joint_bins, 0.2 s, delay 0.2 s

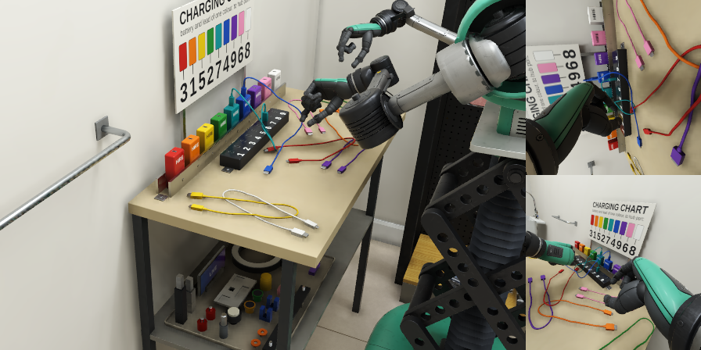R joints 4 39 15 95 100 -73 -37, 460 -303 163, 6 62 -78, 79 45 42, 14, tips 15 27 124, 15 67 126, 6 44 74, -10 40 66, -22 39 60. L joints 54 7 -87 92 -8 -97 31, 473 -34 86, 41 65 -64, -85 53 0, 6, tips 15 -32 124, 16 -62 126, 6 -44 74, -10 -40 67, -21 -39 59. Torso joints 308. Base. Camera 1 1328 744, 34 -80 -50, -91 -42 4

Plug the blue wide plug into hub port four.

128 128 128 128 128 128 128 37 128 128 128 128 128 128 128 128 128 128 128 128 128 128 128 125 131 123 122 124 143 128 15 128 128 128 128 128 128 128 128 128 128 128 128 128 128 128 128 128 128 128
